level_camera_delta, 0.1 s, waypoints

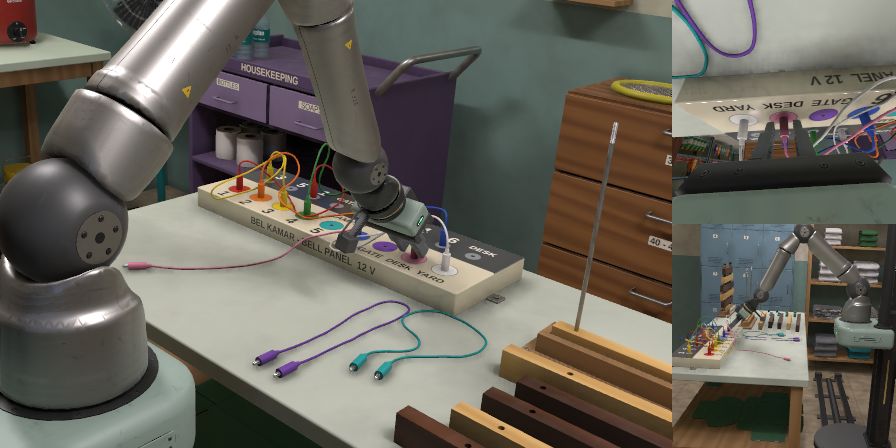R 151 510 1195, 44 74 51, -76 0 65, 25. Camera 573, 2 37 93, 100 -6 0

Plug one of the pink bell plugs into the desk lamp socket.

R500501500499500501500
